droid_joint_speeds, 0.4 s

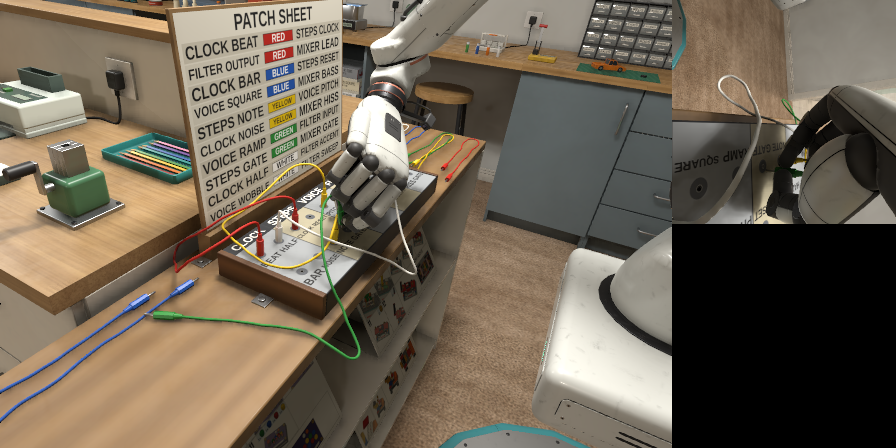R joints 18 23 114 -110 -90 17, 516 32 60, 40 40 -83, -71 71 0, 0, tips 24 53 154, 26 78 157, 9 64 90, -14 61 80, -31 59 73. Torso joints 459. Base. Camera 234 579 421, 40 -76 -51, -87 -50 6

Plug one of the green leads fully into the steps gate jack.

[0.01, -0.01, 0.01, 0.00, -0.02, 0.01, 1.00, 0.002, 0.010, -0.005, 0.002, -0.010, -0.005, 0.000, 0.000, 0.000, 0.000, 0.000, -0.003, 0.000, 0.000, 0.000, 0.000, 0.000, 0.000, 0.000]
